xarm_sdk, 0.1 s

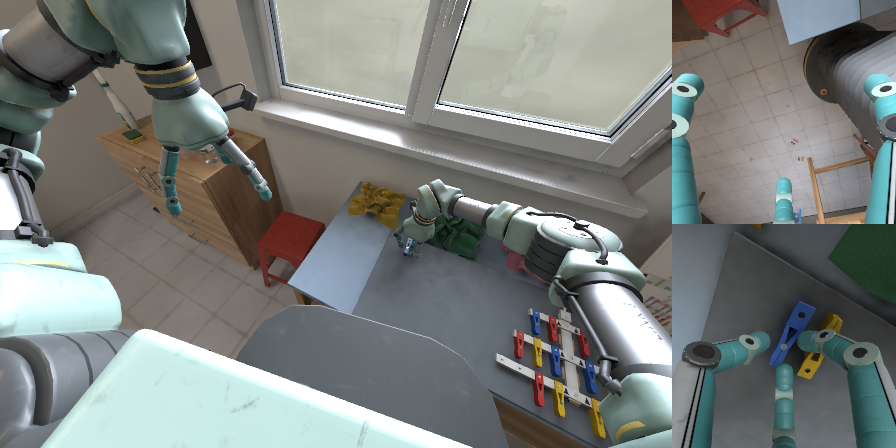R 588 -94 34, 1 4 -100, -24 -97 -4, 29, tips 0 -23 147, 20 11 147, -20 11 146. L 340 300 419, 0 0 -100, 0 -100 0, 142, tips 0 82 147, 71 -41 147, -71 -41 147. Base. Camera 100 23 674, 62 18 -76, 28 -96 0
right.set_servo_cartesian([587.9, -94.3, 34.4, -177.9, 0.0, -13.8])
right.set_gripper_position(176)
right.move_thumb(0.0, -22.8, 146.7)
right.move_index(19.8, 11.3, 146.8)
right.move_middle(-19.5, 11.4, 146.1)
left.set_servo_cartesian([339.7, 300.3, 418.7, 179.9, 0.1, 0.0])
left.set_gripper_position(850)
left.move_thumb(0.0, 82.0, 146.6)
left.move_index(71.1, -41.0, 146.5)
left.move_middle(-71.1, -41.0, 146.5)
base.move(0.0, 0.0, 0.0)

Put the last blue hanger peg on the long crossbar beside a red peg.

right.set_servo_cartesian([588.3, -93.7, 29.8, -177.9, 0.0, -13.8])
right.set_gripper_position(181)
right.move_thumb(0.0, -23.1, 146.6)
right.move_index(20.1, 11.2, 146.6)
right.move_middle(-20.0, 11.8, 146.3)
left.set_servo_cartesian([339.9, 300.5, 418.5, 179.9, 0.1, 0.0])
